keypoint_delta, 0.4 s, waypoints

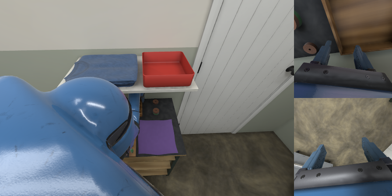R 627 783 -88, 0 100 0, -62 0 78, 94. L -64 698 664, 6 98 17, -94 0 34, 59. Head 52 46. Camera 776, 0 72 70, 100 0 0

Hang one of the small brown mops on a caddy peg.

R500500500 L648530533476501473495500535 E499500
